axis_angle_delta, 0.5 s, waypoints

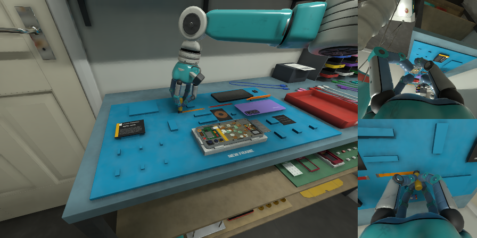R 511 -229 44, 2 16 -99, 82 56 11, 7, tips 0 -9 122, 10 0 122, 0 11 123, -10 0 122. L 356 124 159, -7 -41 -91, 63 68 -36, 6, tips 0 0 123, 19 0 91, 0 -19 91, -19 0 91. Base. Head -27 35. Camera 155 -40 260, 73 -37 -57, -45 -89 0

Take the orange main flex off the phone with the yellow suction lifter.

right position: -0.2 -1.0 -0.8; rotation: 0.99 -0.15 0.00 12.5; gripper: 0.0; thumb: 0.1 2.2 -1.6; index: -3.3 -0.1 -2.9; middle: 0.3 -3.2 -2.5; ring: 2.9 -0.2 -2.2
left position: 0.1 0.0 0.0; thumb: 0.0 0.0 0.1; index: 0.0 0.0 0.0; middle: 0.0 0.0 0.1; ring: 0.0 0.0 0.0
head: 0.0 0.1
